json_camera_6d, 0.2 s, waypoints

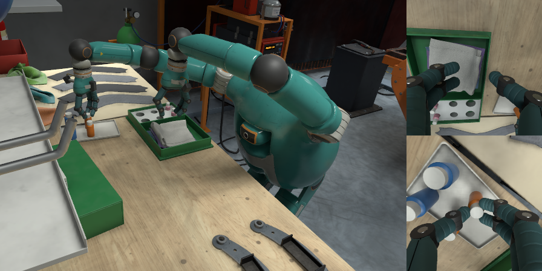R -422 -79 1231, -8 86 51, 33 -46 83, 10, tips 0 -13 145, 12 14 146, -12 14 146. L -107 -78 1101, -18 85 50, -85 13 -52, 39, tips 0 29 145, 12 -28 146, -12 -28 146. Base. Camera 654, 7 -86 -51
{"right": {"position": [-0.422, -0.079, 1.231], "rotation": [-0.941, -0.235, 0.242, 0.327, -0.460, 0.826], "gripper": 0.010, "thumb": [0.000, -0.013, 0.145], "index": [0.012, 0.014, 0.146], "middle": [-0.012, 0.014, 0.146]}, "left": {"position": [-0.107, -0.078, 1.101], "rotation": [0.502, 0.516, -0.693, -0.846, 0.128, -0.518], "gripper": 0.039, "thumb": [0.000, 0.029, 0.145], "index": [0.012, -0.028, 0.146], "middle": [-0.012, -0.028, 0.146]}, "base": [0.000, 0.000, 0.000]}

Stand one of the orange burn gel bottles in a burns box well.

{"right": {"position": [-0.422, -0.081, 1.230], "rotation": [-0.942, -0.236, 0.240, 0.326, -0.463, 0.824], "gripper": 0.000, "thumb": [0.000, -0.007, 0.142], "index": [0.012, 0.009, 0.145], "middle": [-0.012, 0.009, 0.144]}, "left": {"position": [-0.107, -0.078, 1.101], "rotation": [0.503, 0.519, -0.691, -0.844, 0.121, -0.523], "gripper": 0.039, "thumb": [0.000, 0.028, 0.145], "index": [0.012, -0.027, 0.146], "middle": [-0.012, -0.028, 0.146]}, "base": [0.000, 0.000, 0.000]}
